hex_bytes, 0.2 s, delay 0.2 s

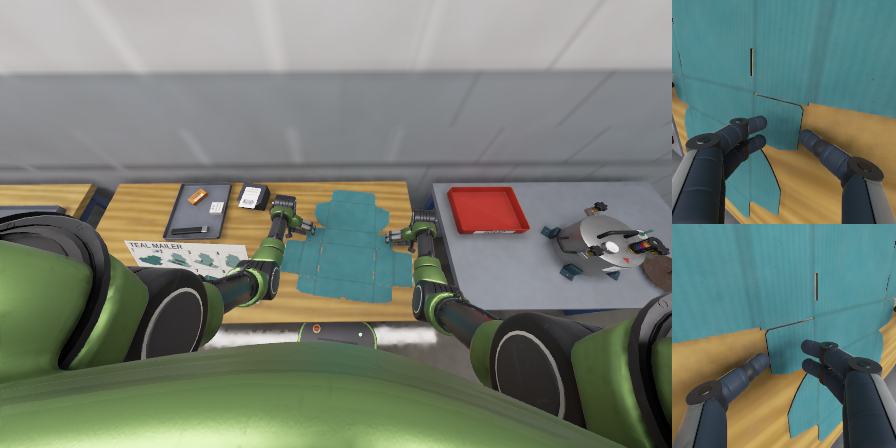R 259 956 406, -54 84 7, -84 -54 10, 34, tips 0 -25 145, 12 27 147, -12 27 147. L -132 956 455, 54 84 -6, -84 54 11, 34, tips 0 25 144, 12 -27 147, -12 -27 147. Base. Camera 983, 0 89 46, 100 0 0

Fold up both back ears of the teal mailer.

7FC85D7E1800800800A4E8007EA8008008008008008008008027A37D9800800800A61800800800800800800800800800800800800
